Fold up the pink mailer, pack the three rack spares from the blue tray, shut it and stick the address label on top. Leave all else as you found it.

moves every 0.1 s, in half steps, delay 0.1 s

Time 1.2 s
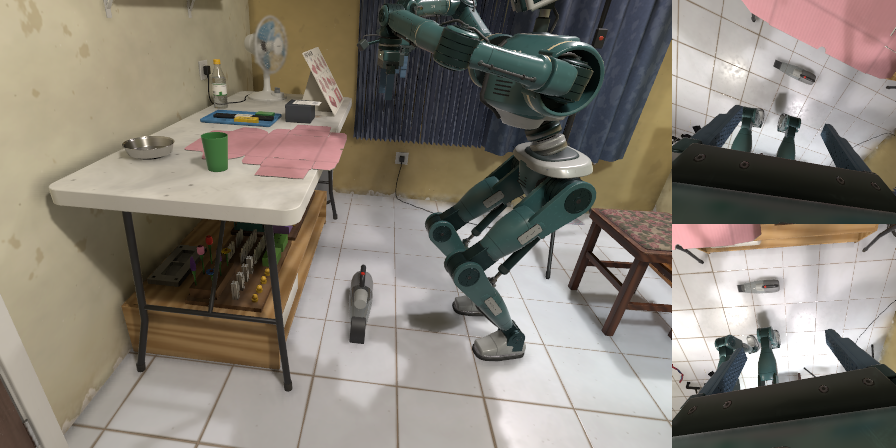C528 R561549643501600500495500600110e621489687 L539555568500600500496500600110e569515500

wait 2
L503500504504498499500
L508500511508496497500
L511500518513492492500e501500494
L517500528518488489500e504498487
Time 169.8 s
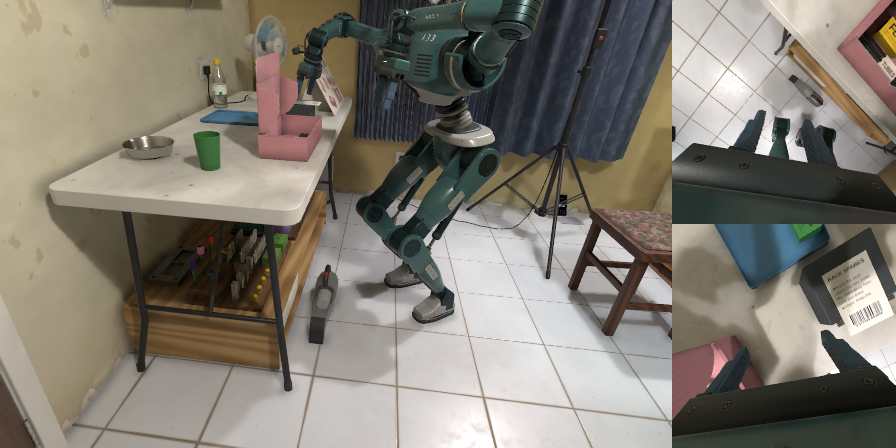C528 R465572657475595518549497587099e506509717 L533558538480598493463500593051e595497488

R418484558509564507500
R420490556509564507500
R420498556509564507500e473490462
R418506556509564507500e470492456
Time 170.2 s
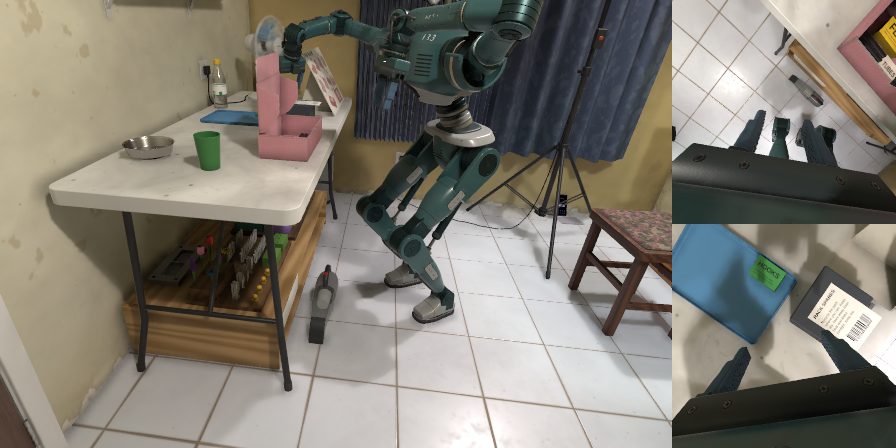C528 R448570669483593534583495555099e501508711 L533558538480598493463500593051e595497488

R416520557507564507500e465502449
R420536554507564507500
R425548551509560507500
R433552546509554507500
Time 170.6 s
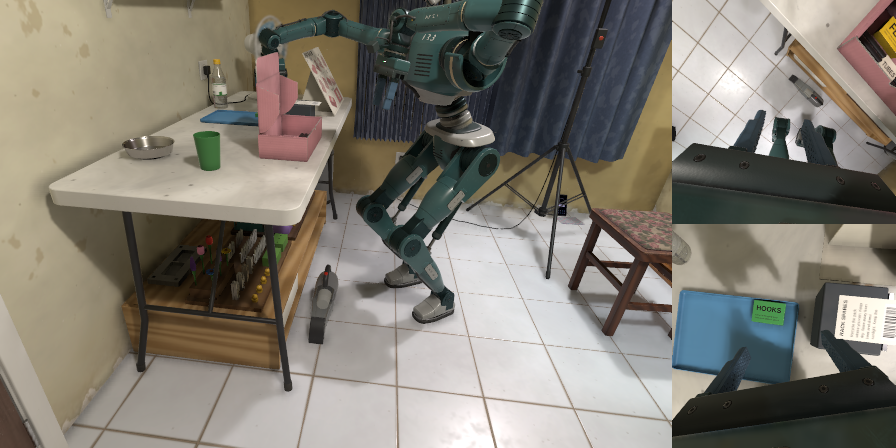C528 R432576681498590544599496511099e493511699 L533558538480598493463500593051e595497488

R445548535507542507500
R462538525505530505500
R478522512503516504500
hold
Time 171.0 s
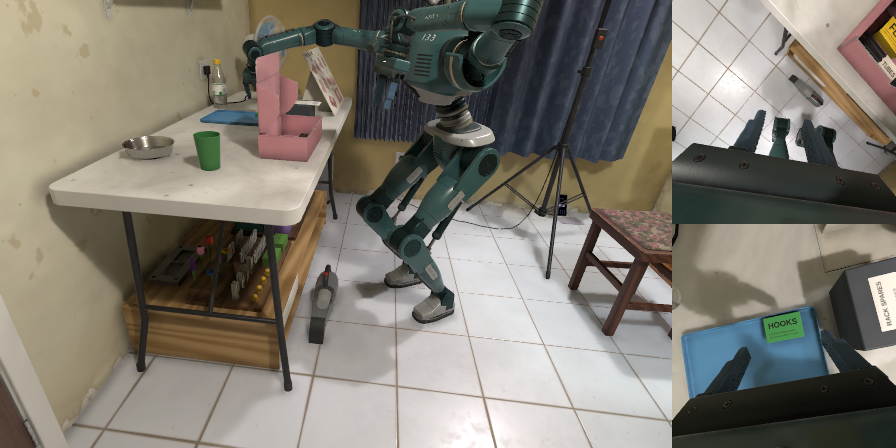C528 R423584687507588547599499488099e488517689 L533558538480598493463500593051e595497488

hold
hold
R502516512
R504532524
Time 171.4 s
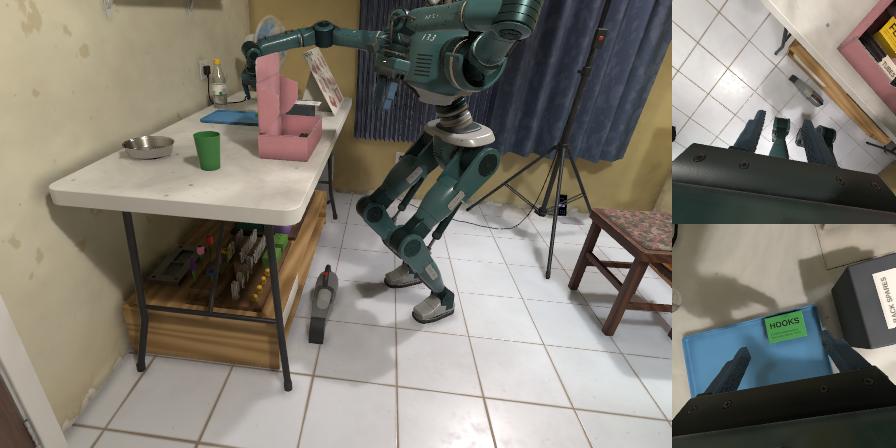C528 R423585688506588547599500487099e488518688 L533558538480598493463500593051e595497488

R504550536
R505556540
R504556538
R503546530
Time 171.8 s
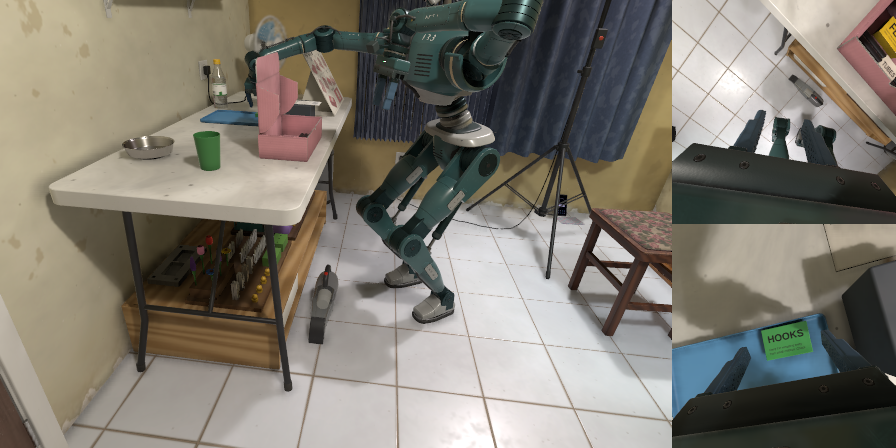C528 R424595695506588547599500487099e488522691 L533558538481598493463500593051e595497488

R503534518
R502522512
R501512506
hold
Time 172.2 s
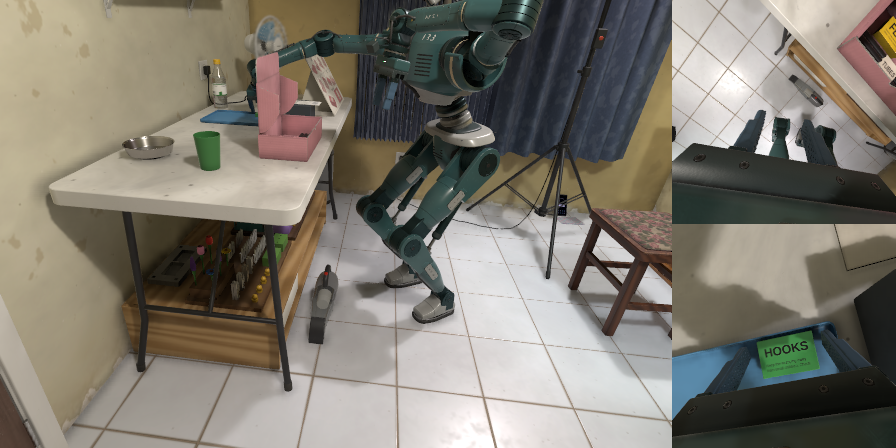C528 R424601699506588547599500487099e489527692 L533558538480598493463500593051e595497488

hold
R500498500500500500460
R500498500500500500460
R500500500500500500460
hold
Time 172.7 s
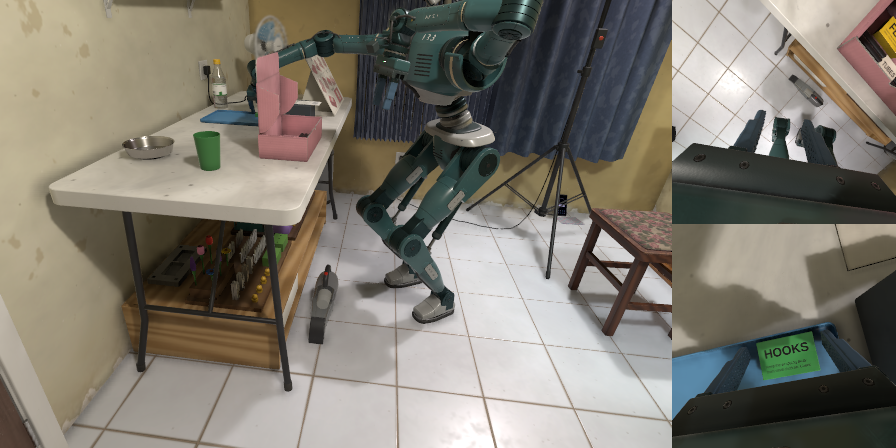C528 R424602699506588547599500487099e489527693 L533558538481598493463500593051e595497488

hold
R500500500500500500460
R500500500500500500460
R500500500500500500460
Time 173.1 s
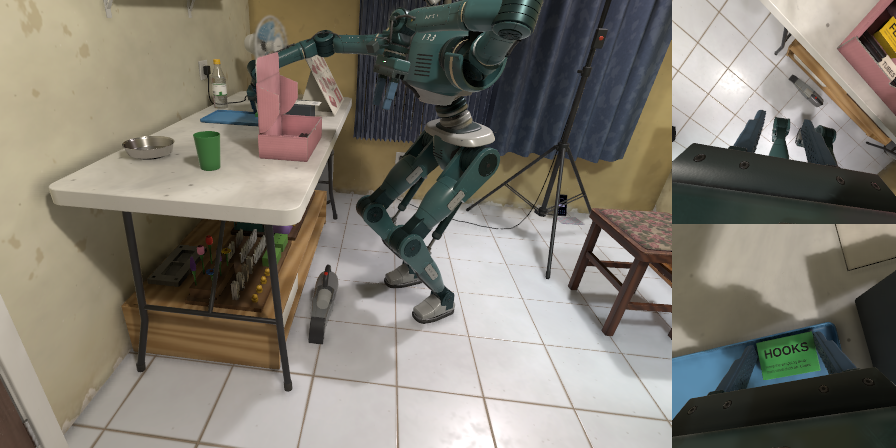C528 R424602699506588547599500487074e489527693 L533558538481598493463500593051e595497488

R500500500500500500490
R500500500500500500490
R500498500500500500490
R500486500500500500490
R500470500
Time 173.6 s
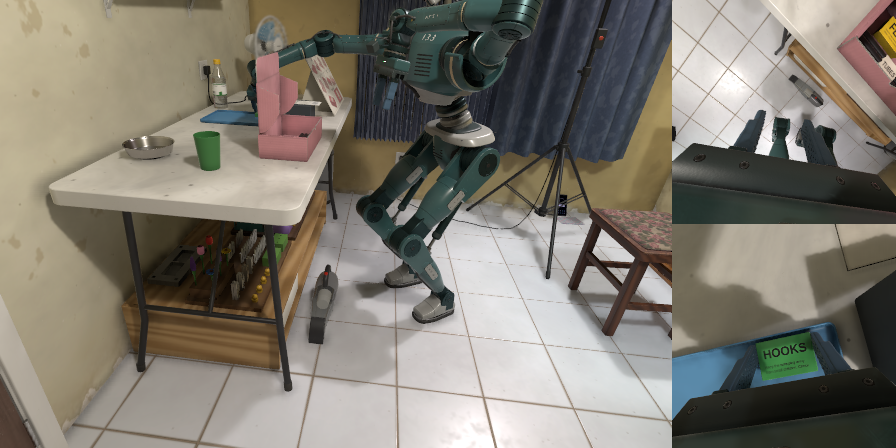C528 R425601699506588547599500487072e489527693 L533558538481598493463500593051e595497488

R500448500
R500430500
R500432500
R502448500
